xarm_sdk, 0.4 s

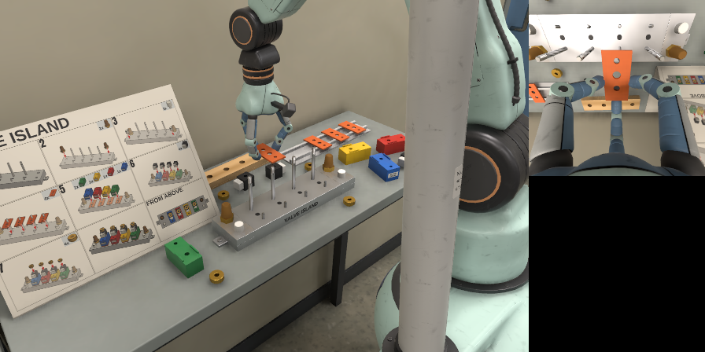R 400 56 139, -1 -1 -100, 51 86 -1, 38, tips 0 -28 146, 24 13 146, -22 12 146. Base. Camera -241 555 586, 66 -52 -54, -63 -78 -3
arm.set_servo_cartesian([400.1, 56.0, 139.4, -179.5, -0.2, 149.4])
arm.set_gripper_position(225)
arm.move_thumb(0.0, -27.6, 146.2)
arm.move_index(23.6, 13.4, 146.4)
arm.move_middle(-22.4, 12.3, 145.7)
base.move(0.0, 0.0, 0.0)

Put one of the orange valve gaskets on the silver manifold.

arm.set_servo_cartesian([364.3, 119.5, 138.1, -179.7, -0.8, 149.4])
arm.set_gripper_position(135)
arm.move_thumb(0.0, -21.0, 144.0)
arm.move_index(14.7, 5.8, 142.5)
arm.move_middle(-17.1, 8.9, 143.7)
base.move(-0.1, 0.1, 0.0)
